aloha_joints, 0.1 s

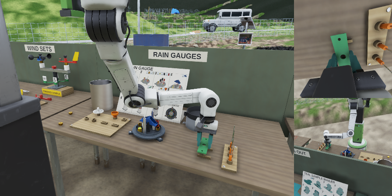R joints -12 33 80 90 -33 -95 -66, 612 -319 38, 0 0 -100, -6 -100 0, 39. Torso joints 542. Base. Camera -235 -360 548, 88 35 -33, 37 -93 0
[-0.212, 0.576, 1.405, 1.573, -0.572, -1.661, -1.160, 0.41, 0.542, 0.000, 0.000, 0.000]

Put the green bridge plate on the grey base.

[-0.340, 0.588, 1.465, 1.658, -0.593, -1.704, -1.132, 0.35, 0.542, 0.000, 0.000, 0.000]
